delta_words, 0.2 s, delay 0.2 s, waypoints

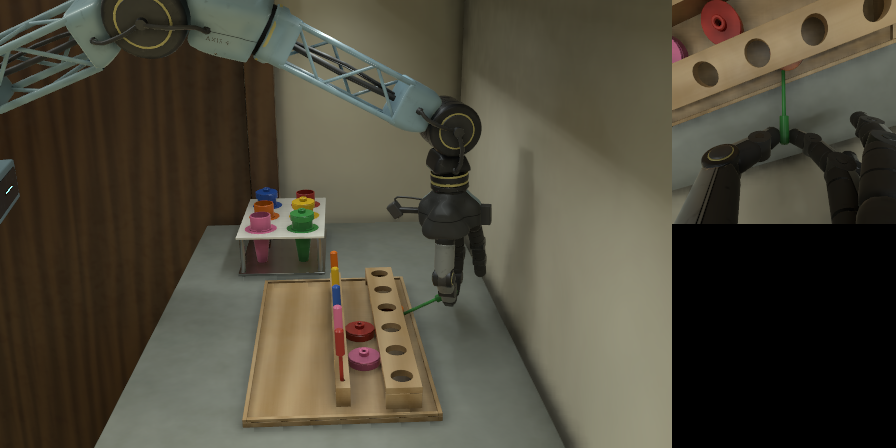R 183 494 1070, 5 100 3, 36 -4 93, 7, tips 0 -16 175, 30 95 176, 0 14 178, -30 95 176. Camera 570, -1 33 94, 100 2 0

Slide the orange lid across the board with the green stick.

R left 15 down 10 away 10 tipaway 2 cw 1 tipleft 7 close 7t500505498i500500500m500488495r500500500
